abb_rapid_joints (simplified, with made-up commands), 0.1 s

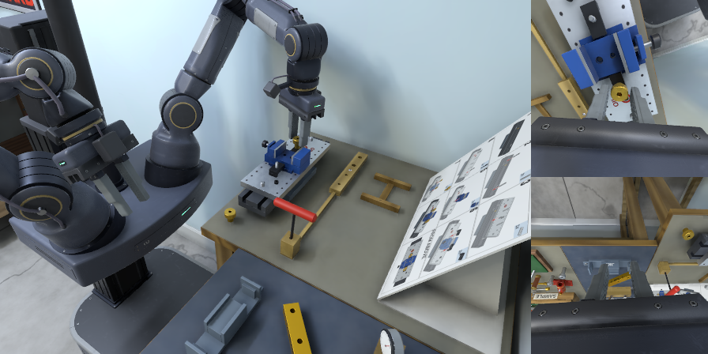R joints -57 -23 -15 126 -40 68 44, 315 -172 160, 49 5 -87, -11 99 0, 30. L joints 49 19 70 100 -38 84 -86, 404 241 108, 0 1 -100, -91 42 1, 30. Torso joints 406. Base. Camera 729 -432 547, -42 68 -60, 84 54 2
T_ROB_R: MoveAbsJ [-57.4,-22.5,-14.9,126.2,-40.2,68.1,44.3], v10, fine, tool0;
T_ROB_R: g_MoveTo 30.2;
T_ROB_L: MoveAbsJ [49.1,19.4,70.5,100.2,-37.7,83.6,-85.7], v10, fine, tool0;
T_ROB_L: g_MoveTo 30.2;
Set_torso [406.1];
Set_base [0.0,0.0,0.0];

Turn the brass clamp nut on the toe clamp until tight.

T_ROB_L: MoveAbsJ [45.4,16.8,64.2,100.0,-34.7,81.9,-58.8], v300, fine, tool0;
